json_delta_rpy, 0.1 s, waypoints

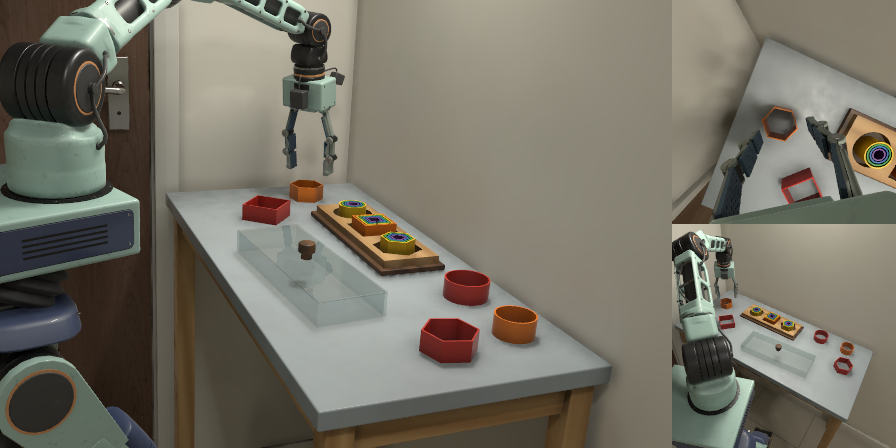R 680 208 82, 10 3 -99, 32 -95 0, 77. Base. Camera -462 -1088 522, 65 69 -31, 74 -67 6

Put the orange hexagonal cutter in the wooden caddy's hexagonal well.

{"arm": {"position": {"x": 1.9, "y": 8.1, "z": -13.3}, "rotation": {"roll": 0.4, "pitch": -0.3, "yaw": 1.5}}, "base": {"forward": 0.9, "left": 0.4, "turn_left": 0.0}}
